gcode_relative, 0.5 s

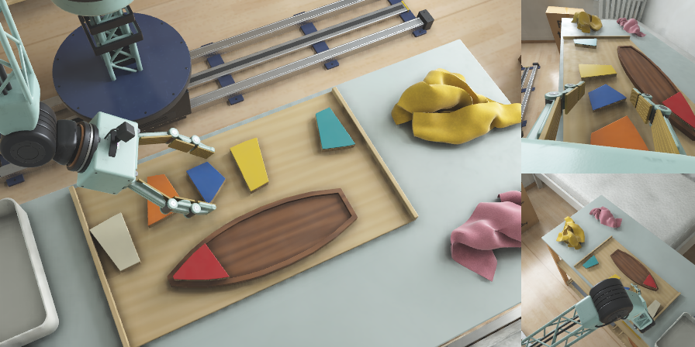R 819 -9 841, 33 75 -58, 92 -40 0, 115. Camera 1269 -149 1804, -38 23 -89, 45 89 4

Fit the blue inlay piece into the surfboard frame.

G91 G1 X0.0 Y0.0 Z0.0 A-0.4 B0.0 C0.1 S85.5
